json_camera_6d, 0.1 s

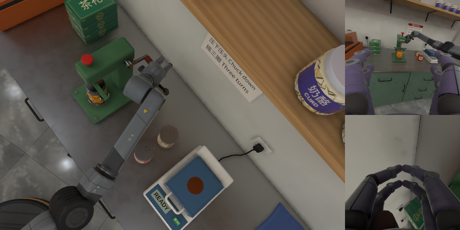R -42 -209 1055, 30 -46 84, -61 58 54, 0, tips 22 -8 176, 22 8 176, -22 8 175, -22 -10 175. L -840 60 660, 86 -37 35, 48 82 -32, 151, tips 22 88 176, 22 -88 176, -22 -88 176, -22 88 176. Camera 1150, 17 -30 -94
{"right": {"position": [-0.042, -0.209, 1.055], "rotation": [0.735, 0.670, 0.104, -0.609, 0.584, 0.537], "gripper": 0.000, "thumb": [0.022, -0.008, 0.176], "index": [0.022, 0.008, 0.176], "middle": [-0.022, 0.008, 0.175], "ring": [-0.022, -0.010, 0.175]}, "left": {"position": [-0.840, 0.060, 0.660], "rotation": [0.170, -0.446, -0.879, 0.481, 0.816, -0.321], "gripper": 0.151, "thumb": [0.022, 0.088, 0.176], "index": [0.022, -0.088, 0.176], "middle": [-0.022, -0.088, 0.176], "ring": [-0.022, 0.088, 0.176]}}

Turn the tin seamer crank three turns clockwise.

{"right": {"position": [-0.076, -0.179, 1.077], "rotation": [0.741, 0.664, 0.098, -0.584, 0.566, 0.581], "gripper": 0.000, "thumb": [0.022, -0.004, 0.174], "index": [0.022, 0.004, 0.174], "middle": [-0.022, 0.005, 0.174], "ring": [-0.022, -0.006, 0.174]}, "left": {"position": [-0.842, 0.062, 0.657], "rotation": [0.168, -0.444, -0.880, 0.481, 0.816, -0.320], "gripper": 0.151, "thumb": [0.022, 0.088, 0.176], "index": [0.022, -0.088, 0.176], "middle": [-0.022, -0.088, 0.176], "ring": [-0.022, 0.088, 0.176]}}
